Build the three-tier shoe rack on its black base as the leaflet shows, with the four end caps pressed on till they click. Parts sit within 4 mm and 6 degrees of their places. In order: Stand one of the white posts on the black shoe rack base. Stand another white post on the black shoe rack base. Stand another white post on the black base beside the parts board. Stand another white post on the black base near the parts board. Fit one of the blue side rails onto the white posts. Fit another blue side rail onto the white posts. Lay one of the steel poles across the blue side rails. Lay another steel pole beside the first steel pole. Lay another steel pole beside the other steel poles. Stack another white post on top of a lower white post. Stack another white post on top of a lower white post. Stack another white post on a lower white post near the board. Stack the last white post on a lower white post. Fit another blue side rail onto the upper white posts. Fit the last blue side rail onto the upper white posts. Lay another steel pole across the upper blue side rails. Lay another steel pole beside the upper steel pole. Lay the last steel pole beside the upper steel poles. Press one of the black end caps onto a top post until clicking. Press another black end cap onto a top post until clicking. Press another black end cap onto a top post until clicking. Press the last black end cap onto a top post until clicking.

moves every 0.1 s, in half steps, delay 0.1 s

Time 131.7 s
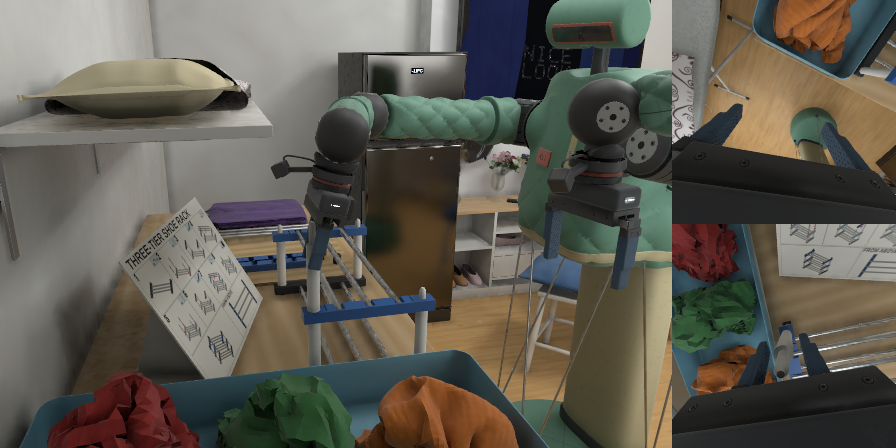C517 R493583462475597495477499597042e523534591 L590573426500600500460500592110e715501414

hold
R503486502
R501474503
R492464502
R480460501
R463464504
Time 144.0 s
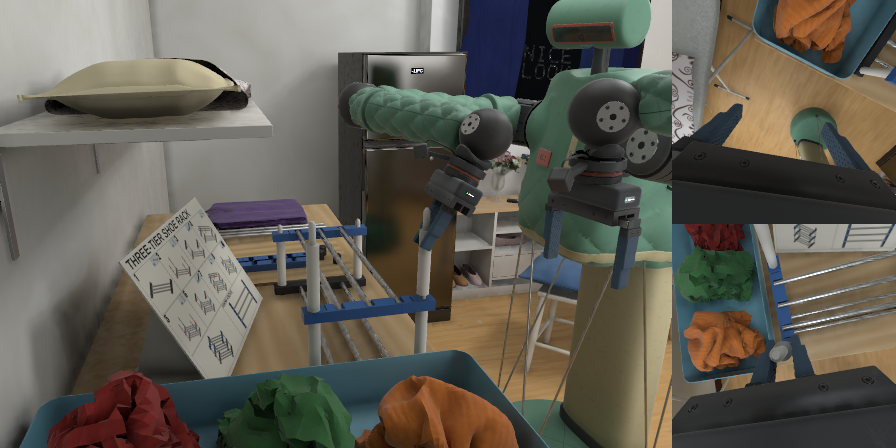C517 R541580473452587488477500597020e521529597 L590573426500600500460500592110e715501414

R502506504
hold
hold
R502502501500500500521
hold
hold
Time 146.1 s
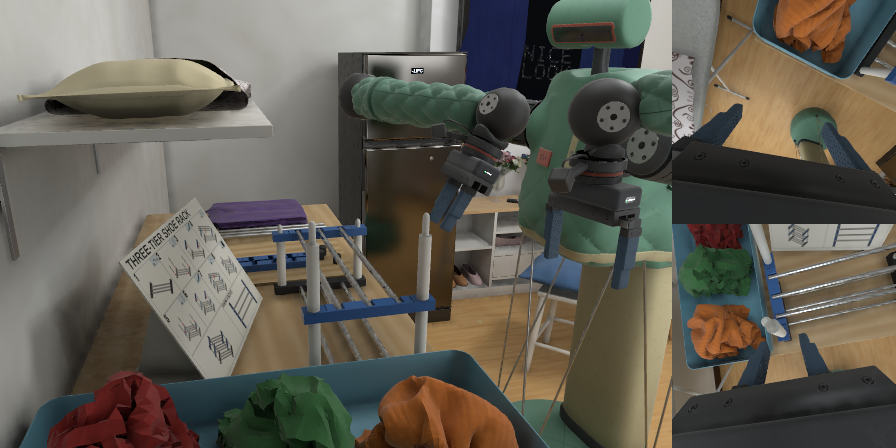C517 R549572480452587489477500597041e520524600 L590573426500600500460500592110e715501414

R456504582501500496500
R438510584501500496500
R431514579503500495500
R425516574
R423516571501500496500
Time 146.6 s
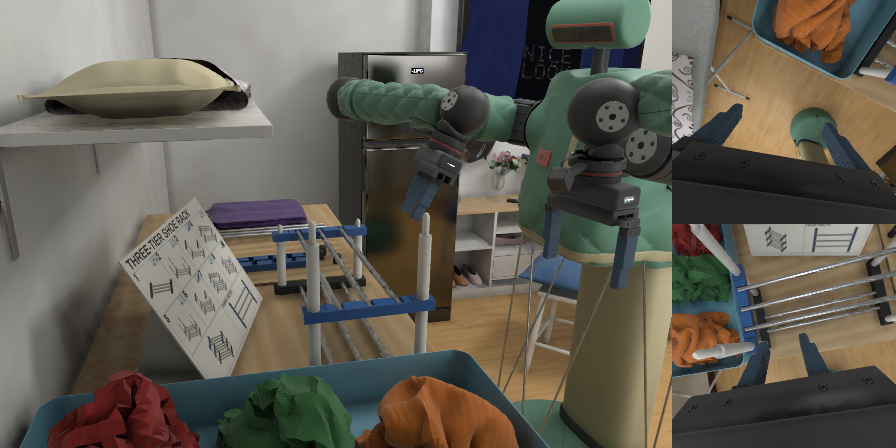C517 R536574500456589489477500597041e513527623 L590573426500600500460500592110e715501414

R420516571501502496500
R420518571501502496500
R420518571502500497500
R421518569501500496500
R418516570501500496500
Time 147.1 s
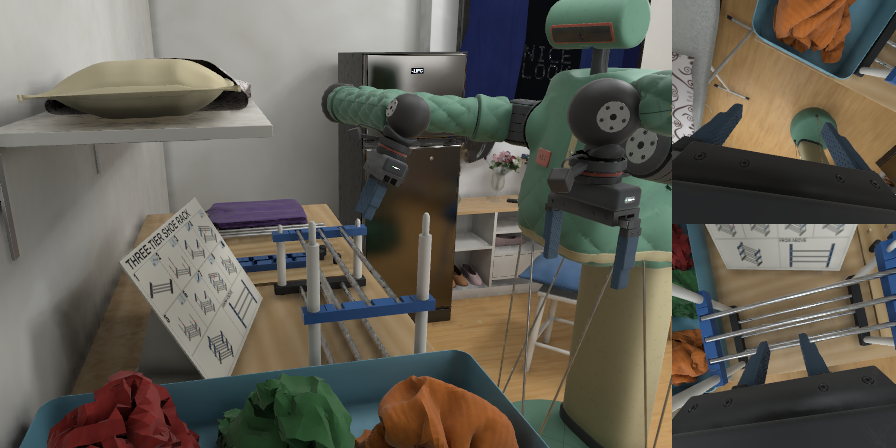C517 R515579519459591491477500597041e509532648 L590573426500600500460500592110e716502414

R418518570501500496500
R421518569502500497500
R421518569502500497500
R419518568501500496500
R419518568501500496500
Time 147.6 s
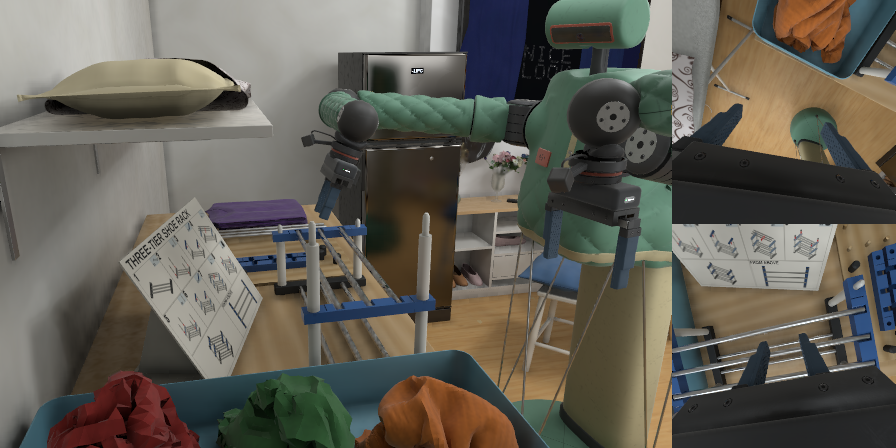C517 R492585538463593492477500597041e510538669 L590573426500600500460500592110e716502414

R421518569
R420520571502500497500
R418520570501500496500
R419520568501500496500
R422522568
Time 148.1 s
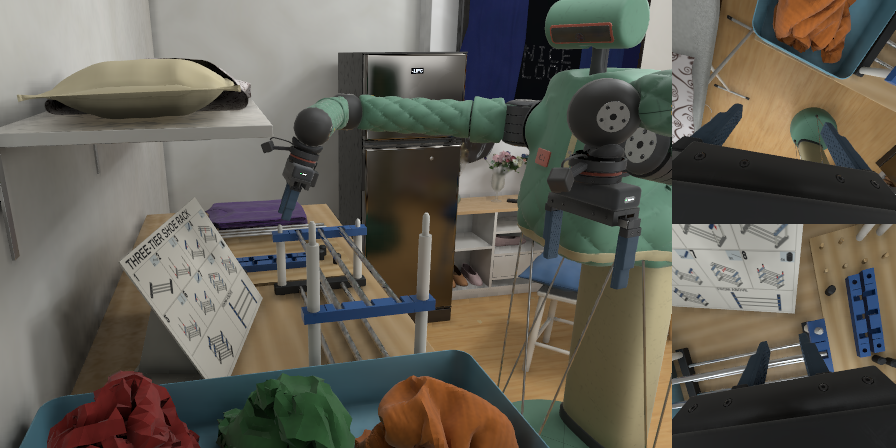C517 R470591557467594492477500597041e512542685 L590573426500600500460500592110e716502414

R421526572502500497500
R421526572501500496500
R421524569499502497500
R421520569501502498500
R420518571502500497500
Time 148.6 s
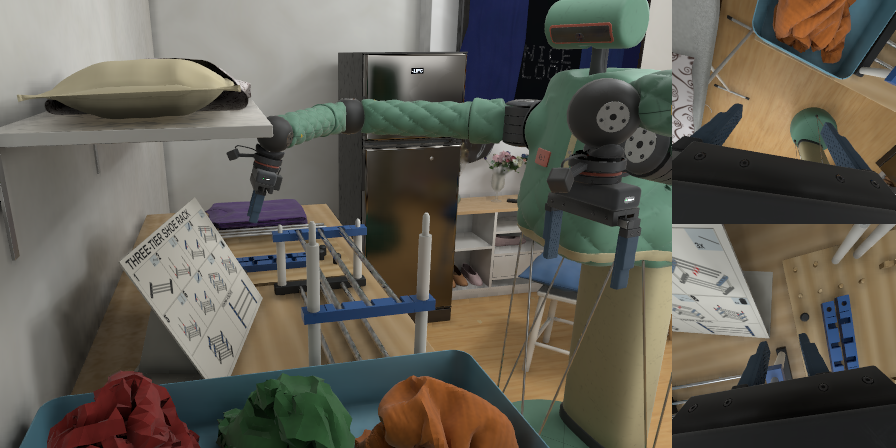C517 R446599577471596493477500597041e516548696 L590573426500600500460500592110e716502414

R422512568501500496500
R421508569501500496500
R418502570
R419498568501500498500
R428496562501500498500
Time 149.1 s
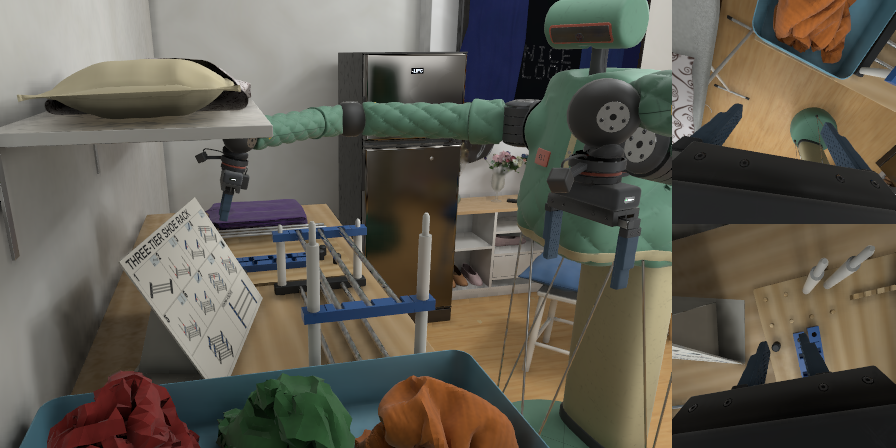C517 R423602596475597494477500597041e516549698 L590573426500600500460500592110e716502414

R441496551
R458496537500500500500
R475496522
R489496512
hold
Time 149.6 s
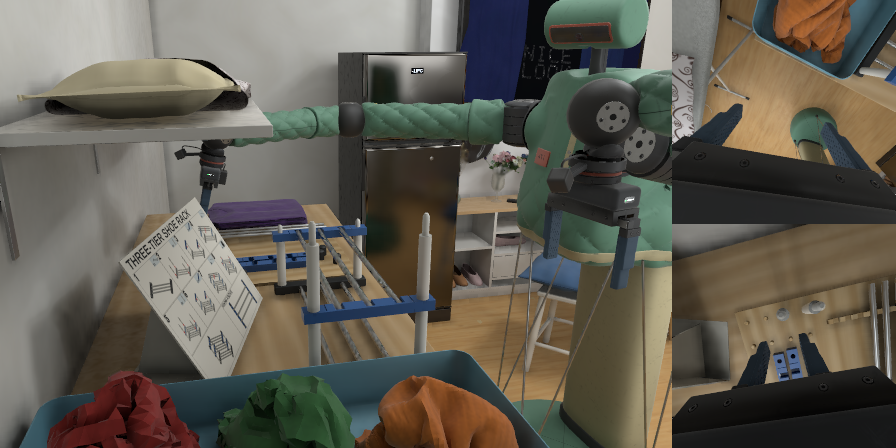C517 R411602606477597495477500597041e516550697 L590573426500600500460500592110e716502414

hold
hold
R496508502
R488518499
R476534496
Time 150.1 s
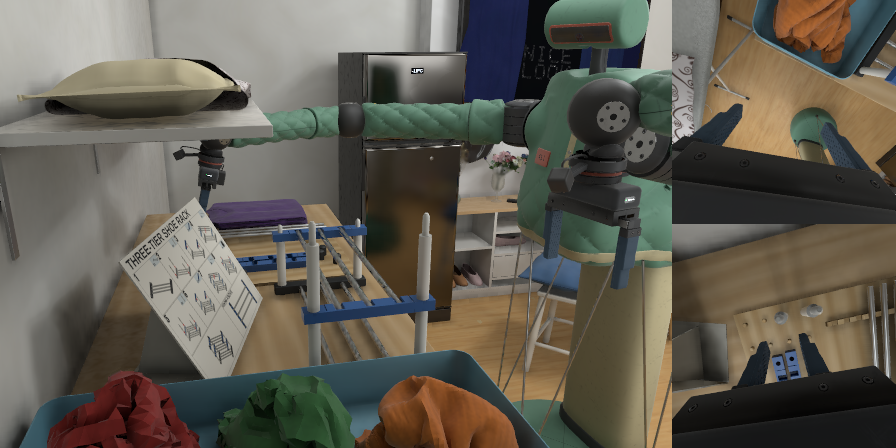C517 R410604606476597495477500597041e516550696 L590573426500600500460500592110e716502414

R464546492
R461550493
R467540495
R483534500
R496532502
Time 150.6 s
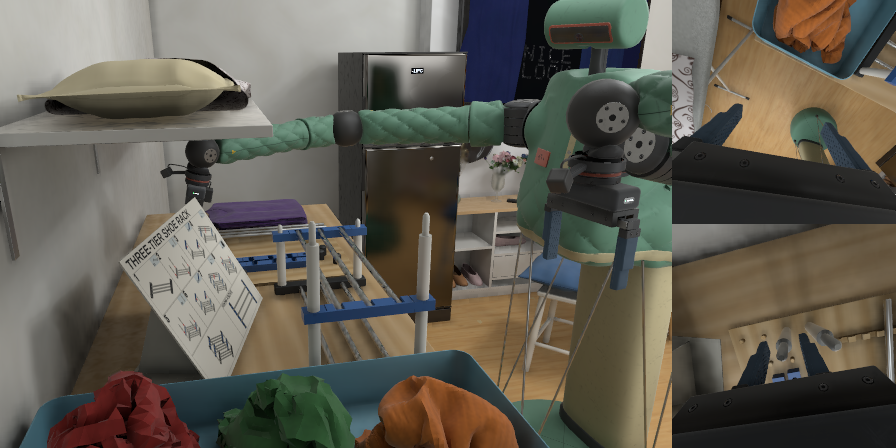C517 R401616604477597495477500597041e513556687 L590573426500600500460500592110e716502414

R502526504
R502520504
hold
R502502501500502500500
R502498501
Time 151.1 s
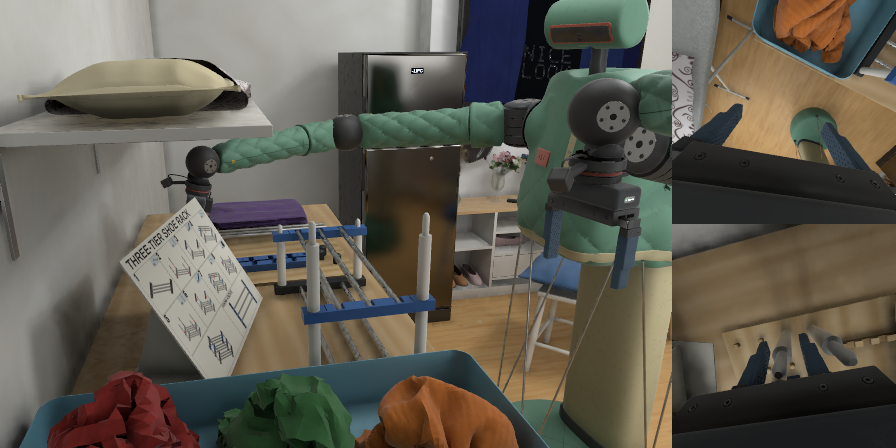C517 R401621604476597495477500597041e513558687 L590573426500600500460500592110e716502414

R502498501500500500460
R502498504499500502460
R502496504499500502460
R501496503500500500469
hold
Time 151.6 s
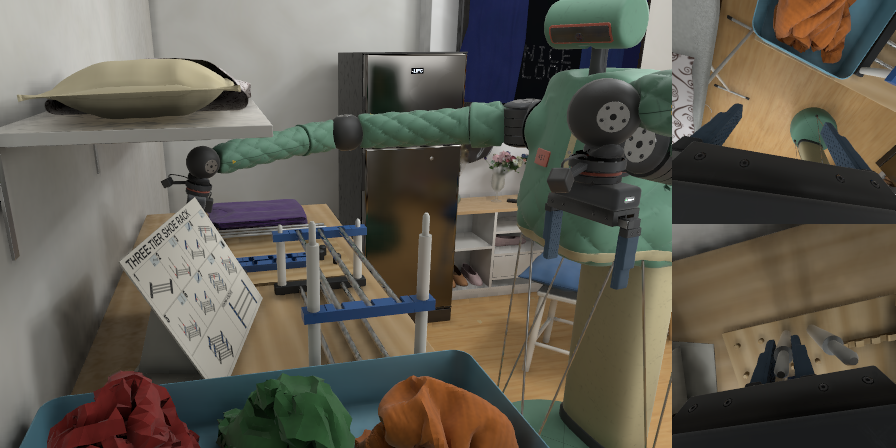C517 R401621604476597495477500597020e513558687 L590573426500600500460500592110e716502414

R502498501
hold
hold
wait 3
R503486502
R503474502
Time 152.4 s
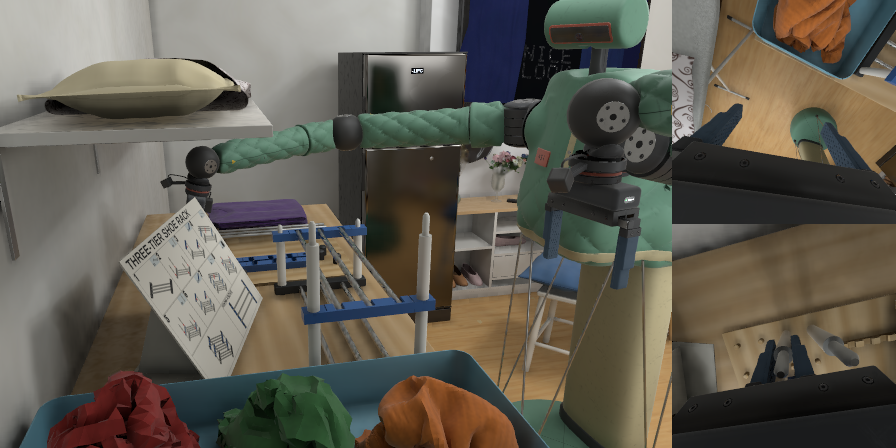C517 R401621604476597495477500597020e513558687 L590573426500600500460500592110e716502414

R503460502
R510452500
R529448496
R550454491
R575460486e508482527 Le483504493
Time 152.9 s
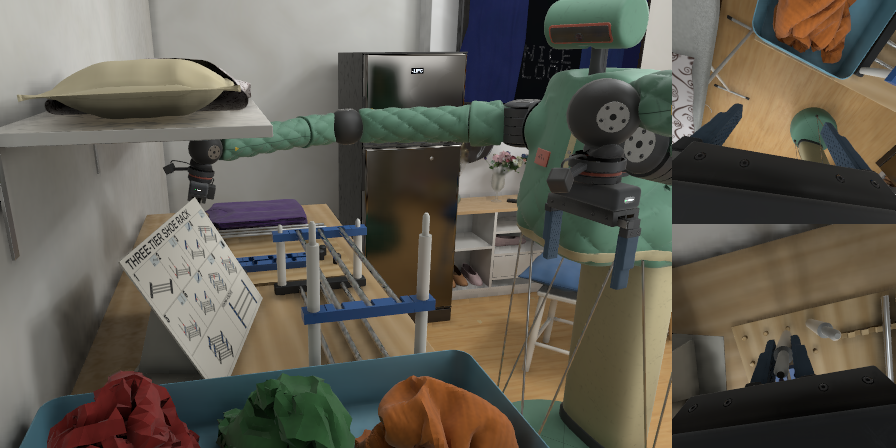C517 R405610603476597495477499597020e514554689 L590573426500600500460500592110e716502414

R593468481e511486534
R602474478e512490535
R603480476
R603480476
R603474474
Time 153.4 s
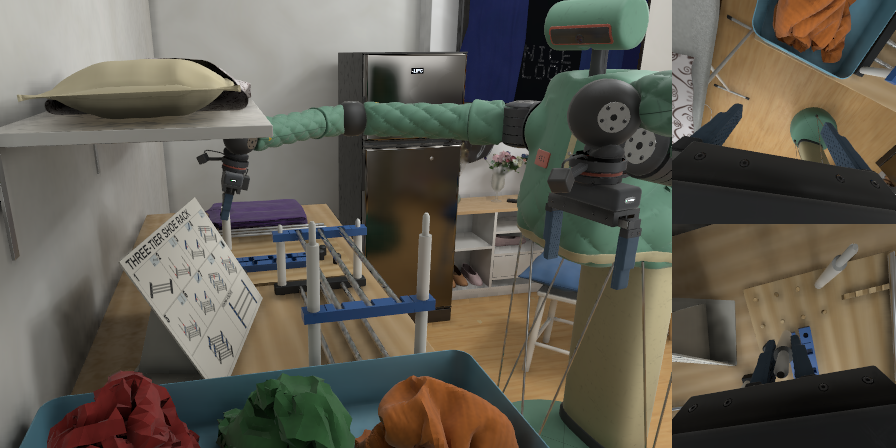C517 R433603596475597495477499597020e518549704 L590573426500600500460500592110e716502414

R599466473
R594456470
R585442468
R577432465
R571424464
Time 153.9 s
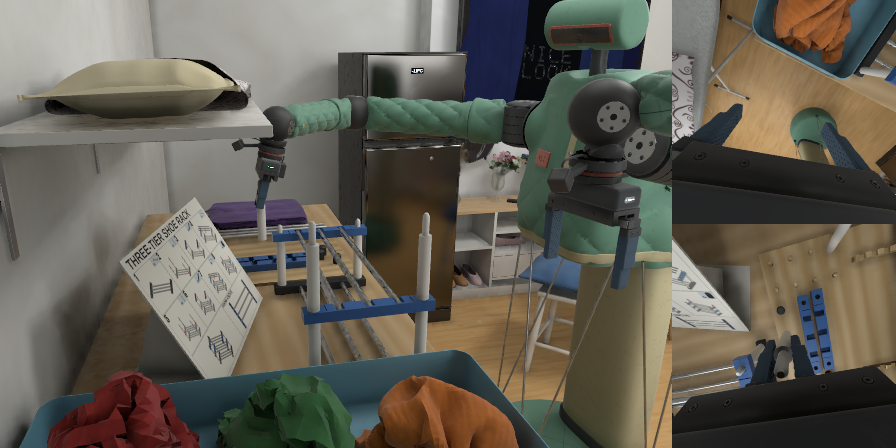C517 R457590587476597495477500597020e520543706 L590573426500600500460500592110e716502414

R564424466
R555428470
R547438474e490470472
R531458483e494478481
R518474491
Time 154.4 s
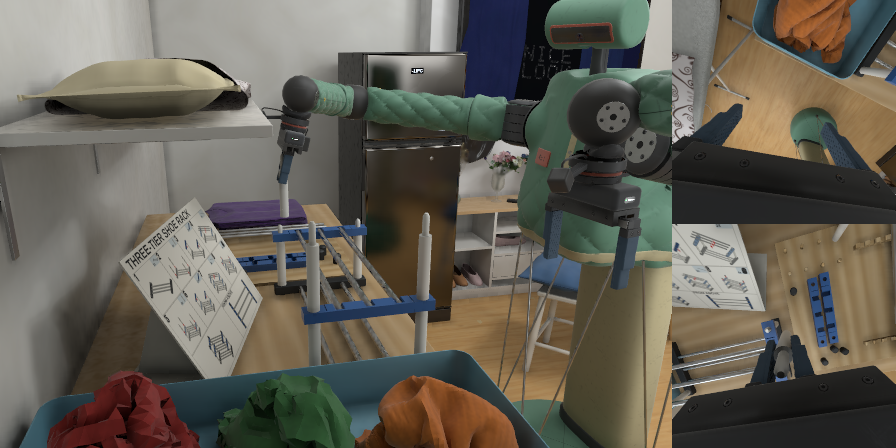C517 R470573579476597495477499597020e519535703 L590572426500600500460500592110e716501414

R508488498
hold
R502496504
hold
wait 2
R499498494
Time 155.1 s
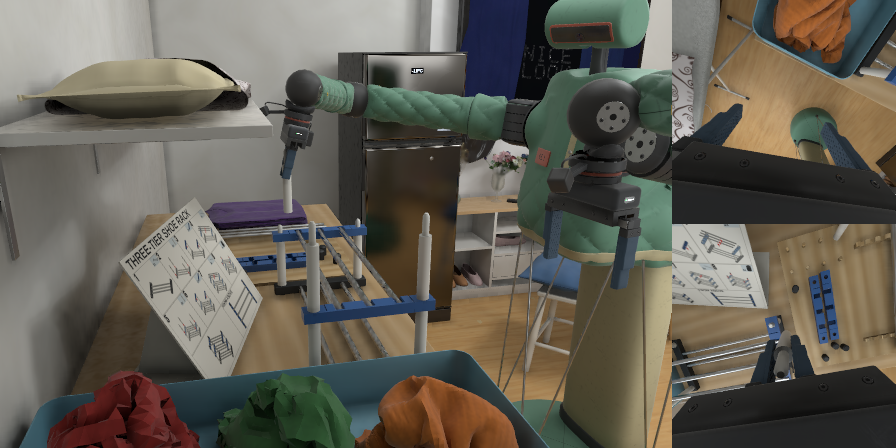C517 R471572578476597495477500597020e519534702 L590573426500600500460500592110e716501414

R494500484
R488504472
R484508463
R487514467
R490518476
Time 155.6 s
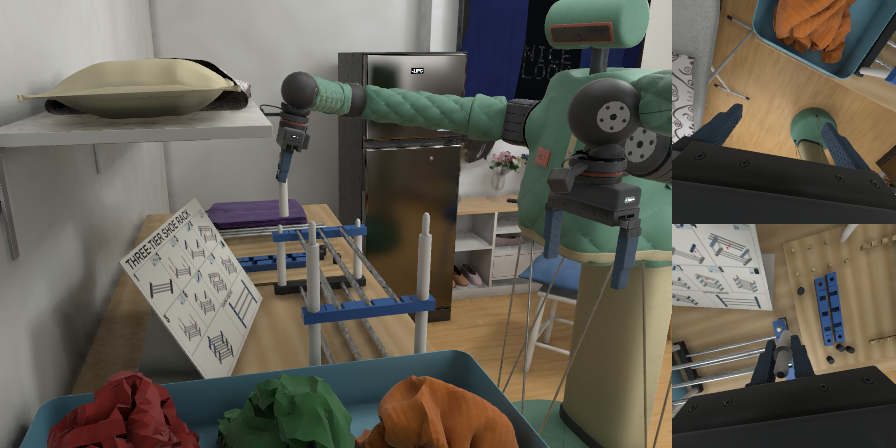C517 R469573572476597495477499597020e516535696 L590573426500600500460500592110e716501414

R496520492499500502500
R500520500
R502520504
R502522504
R501518503
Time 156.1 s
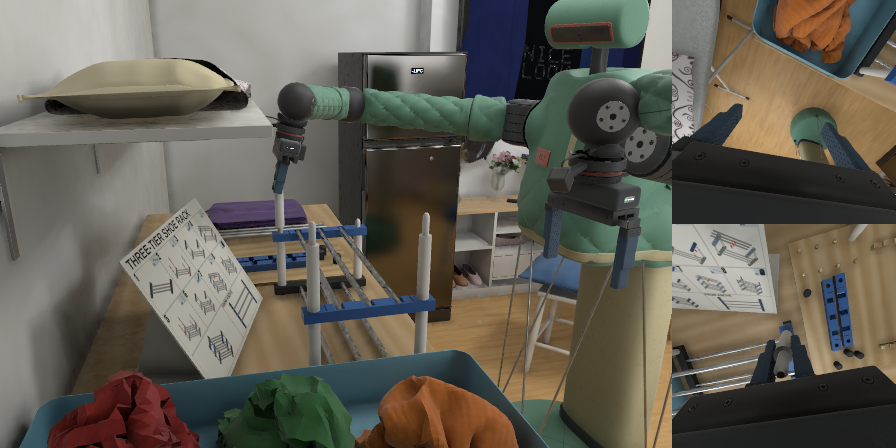C517 R467580569476597495477500597020e515538693 L590572426500600500460500592110e716501414

R502514501
hold
hold
hold
R502500504500500500522
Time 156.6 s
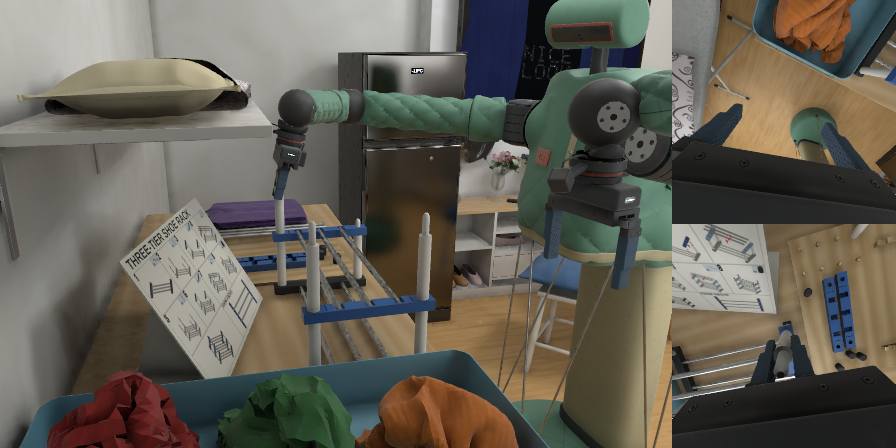C517 R467583569475597495477499597020e515539693 L590573426500600500460500592110e716501414

hold
hold
hold
hold
hold
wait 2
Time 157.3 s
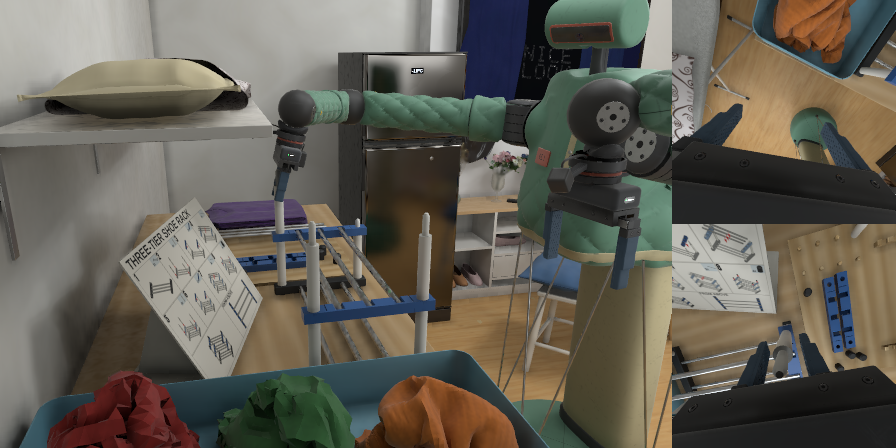C517 R467583569476597495477499597042e515539693 L590573426500600500460500592110e716501414

R502488501
R503478502
R511470505
R519468511
R534474521
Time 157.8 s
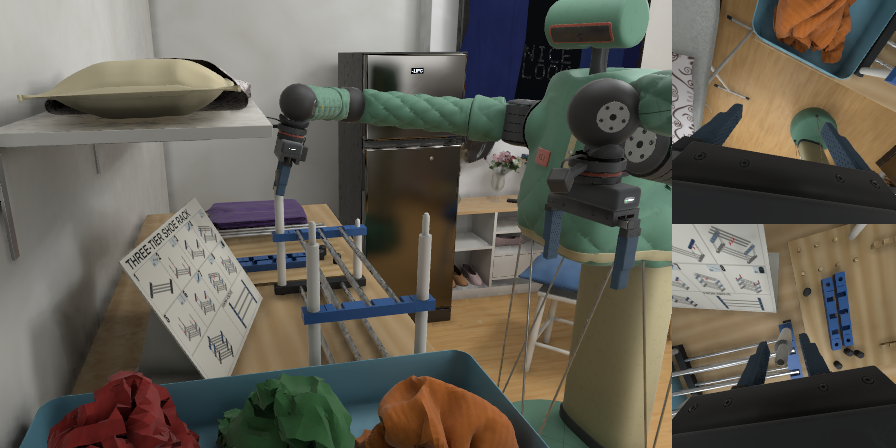C517 R469579569476597495477499597042e515538694 L590573426500600500460500592110e716501414

R542486534
R536496547
R519506554
R495520560
R471530563e516514540
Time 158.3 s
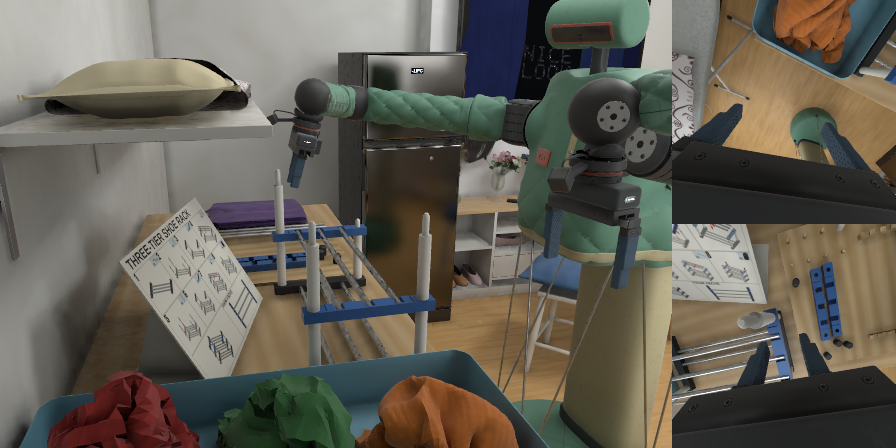C517 R476578580475597495477499597042e519537703 L590573426500600500460500592110e716501414

R449538560
R433542559
R425546553
R424546547500498500500
R423546545
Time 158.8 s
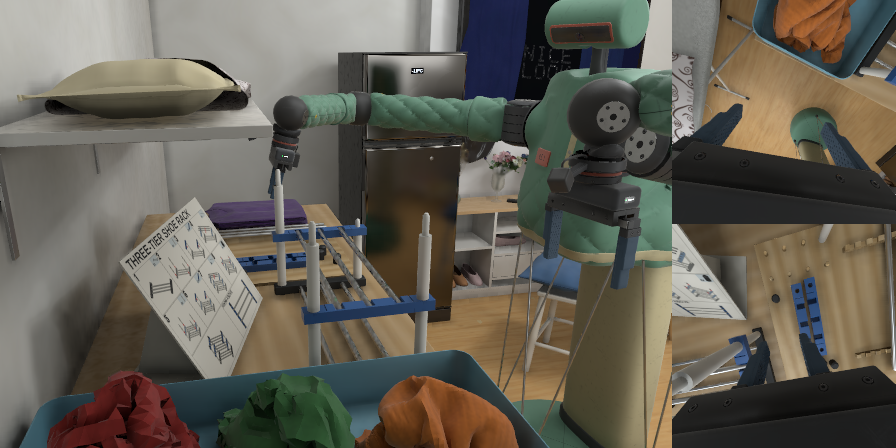C517 R459589595476597495477499597042e523542713 L590573426500600500460500592110e716502414

R421546545
R418542546
R416536544
R415524543
R411514545
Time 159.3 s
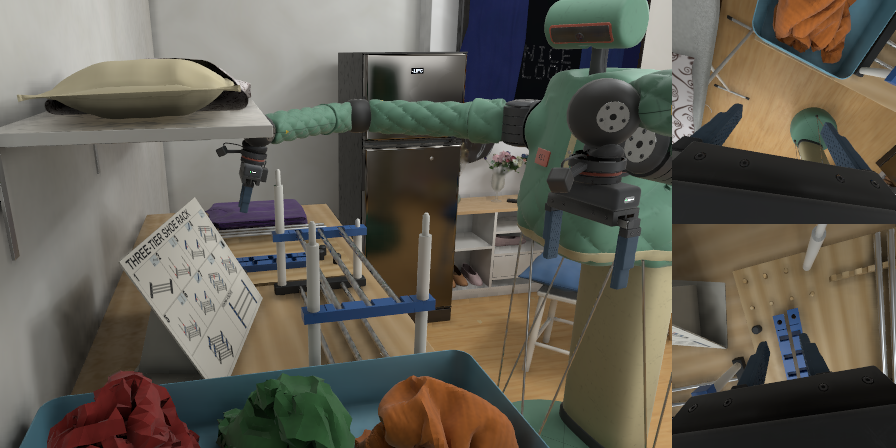C517 R434602608476597495476499597042e523549713 L590573426500600500460500592110e716502414

R407504543497500501500
R410498540
R420494535
R435494531
R456494521
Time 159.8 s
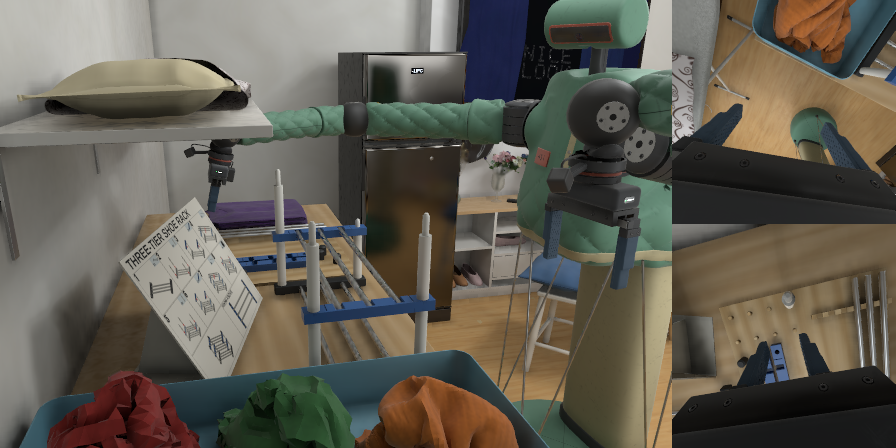C517 R413603617477597494476501597042e520550707 L590573426500600500460500592110e716502414

R474494514
R487494508
hold
hold
hold
hold
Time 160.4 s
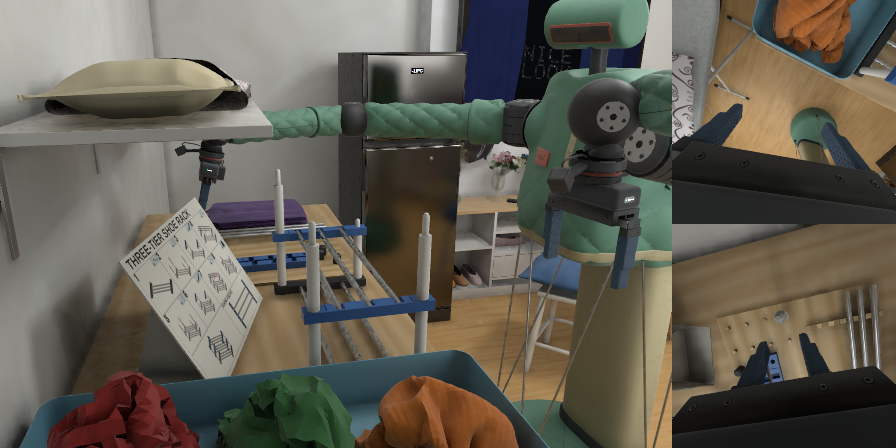C517 R408602619476597494476501597042e519550704 L590573426500600500460500592110e716501414

R497508501e492500480
R489518498e487508469
R477532494e482516456
R467546492503502499500e481524443
R463546494
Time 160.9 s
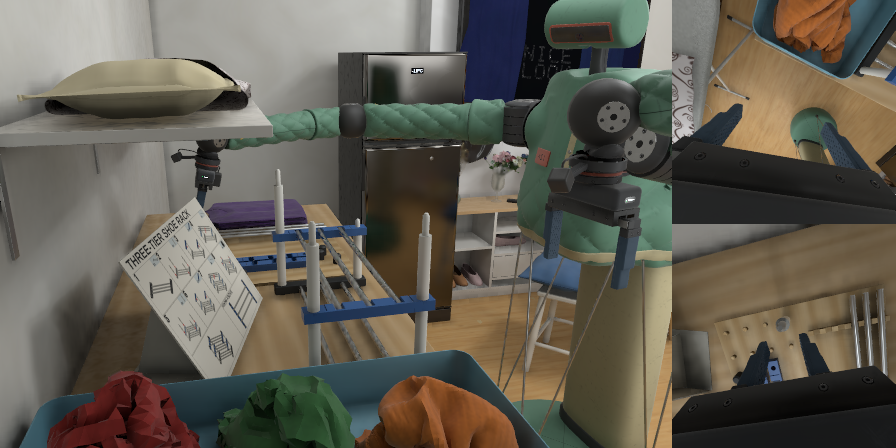C517 R404608618477597494477500597042e518551701 L590573426500600500460500592110e716501414

R468540493
R482532498
R497530501
R502526504
R502520504
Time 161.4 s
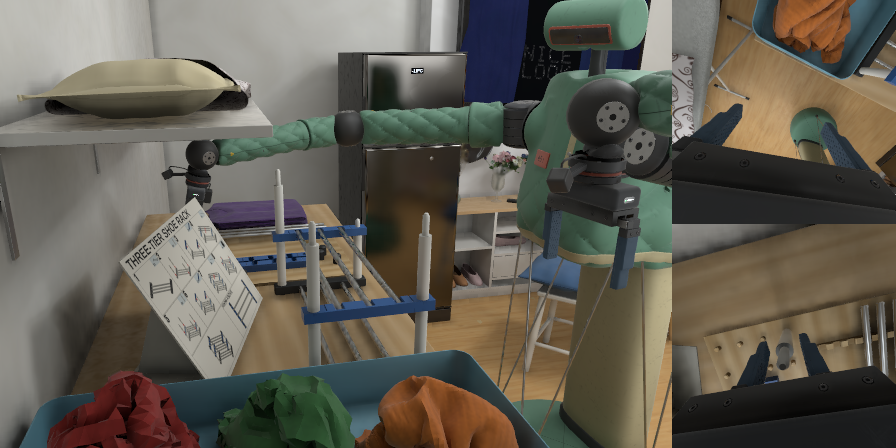C517 R398619617477597495477499597042e515556693 L590573426500600500460500592110e716502414

R502510501
R502502501
hold
R503496502500500500460
R503496502500500500460
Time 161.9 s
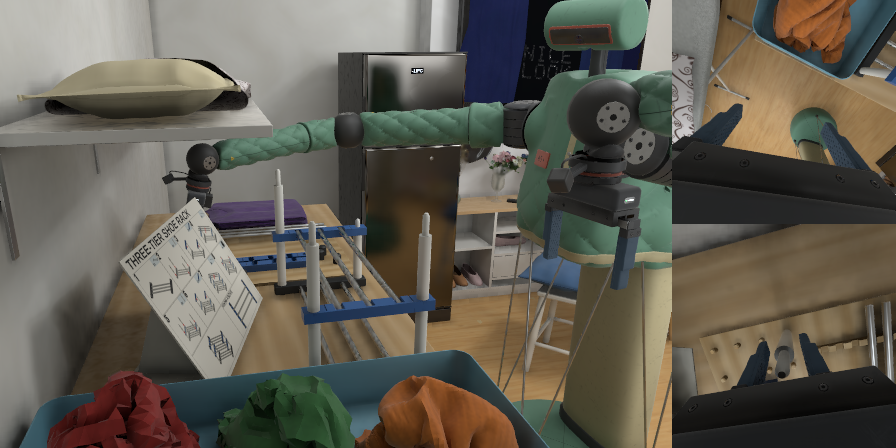C517 R398622617477597495477499597042e515557693 L590573426500600500460500592110e716502414

R502496504500500500460
R501498503
hold
hold
hold
R503488502
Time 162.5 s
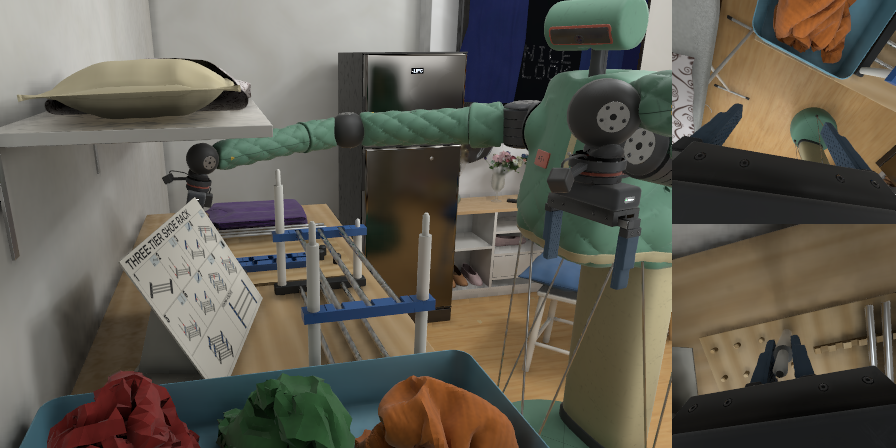C517 R398621617477597495477499597020e515557693 L590573426500600500460500592110e716502414

R503476502
R503460502
R509450501
R527450499
R548454494
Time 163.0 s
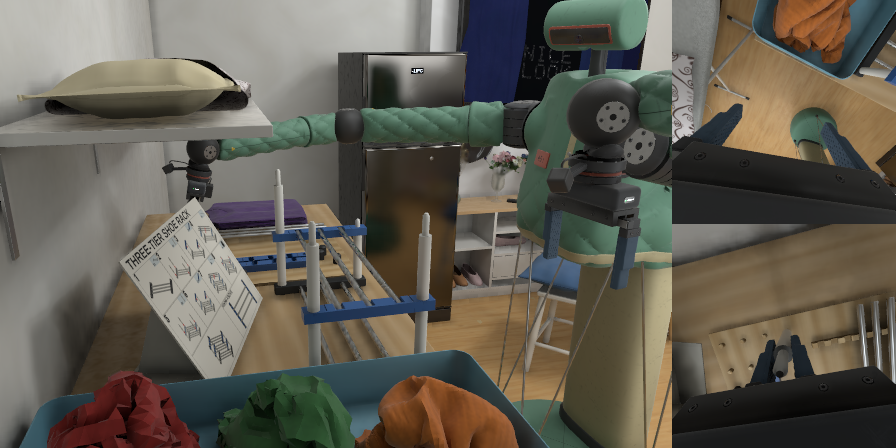C517 R400613617477597496477499597020e515554694 L590573426500600500460500592110e716502414

R572458491
R591464487498500499500
R599474486
R605478482
R606482483
